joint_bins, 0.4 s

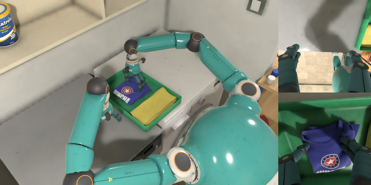R joints 134 44 -92 71 110 -86 -127, 600 -62 33, -1 0 -100, -100 0 1, 82, tips 0 -49 146, 12 49 147, -12 52 147. L joints 147 98 -83 119 -59 104 -35, 392 291 166, 1 0 -100, -1 -100 0, 126, tips 0 75 145, 12 -74 147, -12 -74 146. Torso joints 334. Base. Camera -133 617 1003, 49 -49 -72, -71 -71 -1

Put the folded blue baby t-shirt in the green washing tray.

133 128 125 127 133 127 126 171 128 128 128 128 127 128 128 127 128 127 128 127 129 127 127 128 254 128 128 128 128 128 128 128 128 128 129 128 128 128
